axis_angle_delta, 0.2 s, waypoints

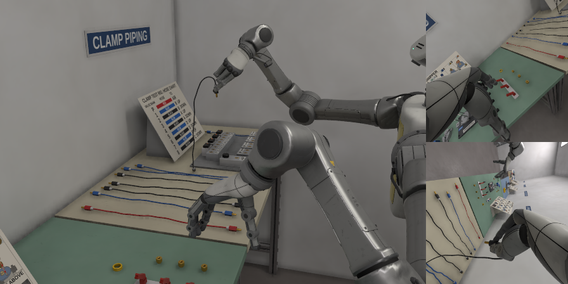R 705 -45 1217, 66 17 -73, -25 97 1, 0, tips 17 40 134, 17 62 135, 7 48 68, -11 46 60. L 403 529 1052, 0 0 -100, -100 0 0, 104, tips 9 10 133, 25 -112 135, 7 -113 135, -11 -113 131. Base. Camera 120 1146 1469, 43 -85 -32, -89 -45 -1

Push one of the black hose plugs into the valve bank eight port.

right position: 2.7 -1.4 4.9; rotation: 0.07 -0.92 0.37 2.7; thumb: 0.4 3.5 -1.7; index: 0.7 -3.4 -1.8; middle: 0.0 0.0 0.0; ring: 0.0 -0.1 0.1
left position: 0.0 0.0 0.0; rotation: -0.87 0.40 -0.28 0.1
base: 0.0 0.0 0.0
